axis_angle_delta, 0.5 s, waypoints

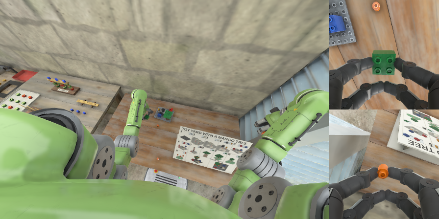R 456 -434 337, 0 0 -100, -36 93 0, 9, tips 18 -14 146, 18 11 145, -18 6 143, -18 -4 143. L 477 282 120, -1 1 -100, -96 29 1, 25, tips 19 19 146, 18 -21 146, -18 -5 141, -18 5 140. Base. Camera 100 17 900, 51 14 -85, 25 -97 0

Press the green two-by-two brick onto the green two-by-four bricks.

right position: 0.0 0.0 0.0; gripper: 0.0; thumb: 0.0 2.5 -1.3; index: 0.0 -3.6 -2.2; middle: 0.0 -2.9 -1.8; ring: 0.0 2.8 -1.9
left position: 7.0 -13.5 1.9; rotation: -0.07 -0.03 1.00 9.9; gripper: 1.0; thumb: 0.0 -2.8 -1.4; index: 0.0 4.0 -2.1; middle: 0.0 2.1 -1.3; ring: 0.0 -2.1 -1.3
base: 0.0 0.0 0.0
